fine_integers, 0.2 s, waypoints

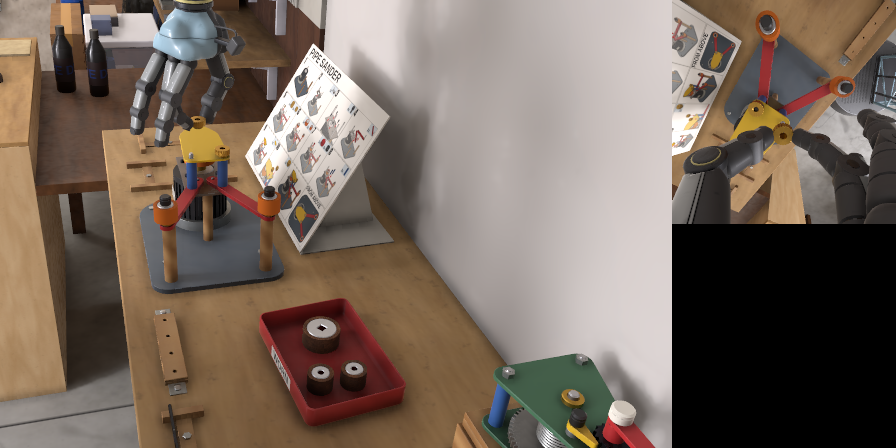R 619 -68 1106, 0 0 -100, -99 13 0, 19, tips 0 -24 175, 30 94 176, 0 19 178, -30 94 176. Camera -220 -833 1572, 75 43 -51, 53 -84 7
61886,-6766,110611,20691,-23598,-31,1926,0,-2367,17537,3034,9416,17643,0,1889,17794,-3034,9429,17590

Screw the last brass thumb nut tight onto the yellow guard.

62021,-5962,110399,21897,-22481,-28,445,0,-967,17037,3034,9395,17651,0,-511,16794,-3034,9434,17584
